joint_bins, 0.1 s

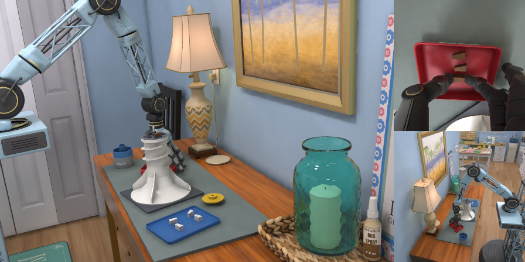R joints 1 48 3 116 -12 17 55, 628 -2 802, 0 0 -100, 74 -67 0, 20, tips 0 -23 175, 30 94 177, 0 20 177, -30 102 174. Torso joints 561. Camera -22 -1596 1414, 45 85 -26, 87 -49 -8

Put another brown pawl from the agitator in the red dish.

128 128 128 128 128 128 128 8 128 128 128 128 128 128 128 128 128 128 128 128 128
